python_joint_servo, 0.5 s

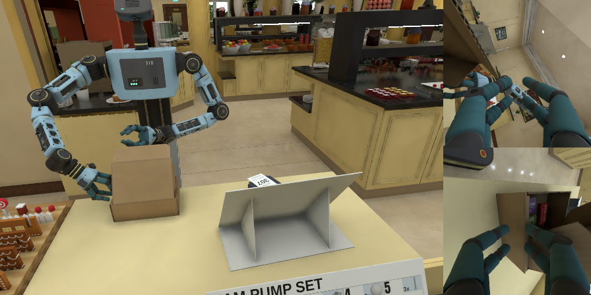R joints 64 42 -97 69 133 -46 -91, 507 -133 880, 2 70 -72, 1 72 70, 24, tips 18 -20 131, 19 20 131, -19 19 131, -19 -20 131. L joints 2 30 -59 112 -124 -25 -57, 390 -62 1063, 68 -68 27, -38 0 93, 16, tips 19 16 131, 19 -16 131, -19 -16 131, -19 16 131. Torso joints 809. Base. Camera 1434 212 1491, -89 10 -44, 13 99 -3
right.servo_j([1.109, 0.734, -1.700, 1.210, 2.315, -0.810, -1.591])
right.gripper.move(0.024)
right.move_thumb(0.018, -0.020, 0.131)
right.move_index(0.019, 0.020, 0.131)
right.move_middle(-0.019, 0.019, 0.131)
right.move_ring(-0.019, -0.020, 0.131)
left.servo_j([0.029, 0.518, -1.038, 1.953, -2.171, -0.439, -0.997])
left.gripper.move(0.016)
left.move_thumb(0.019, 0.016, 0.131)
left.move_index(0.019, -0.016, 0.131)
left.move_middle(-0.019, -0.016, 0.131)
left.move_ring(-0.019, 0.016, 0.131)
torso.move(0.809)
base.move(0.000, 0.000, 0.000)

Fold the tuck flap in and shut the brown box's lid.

right.servo_j([1.105, 0.720, -1.710, 1.191, 2.306, -0.808, -1.588])
right.gripper.move(0.009)
right.move_index(0.019, 0.009, 0.129)
right.move_middle(-0.019, 0.009, 0.129)
left.servo_j([0.038, 0.513, -1.038, 1.941, -2.169, -0.436, -0.991])
left.gripper.move(0.015)
left.move_middle(-0.019, -0.015, 0.131)
left.move_ring(-0.019, 0.015, 0.130)
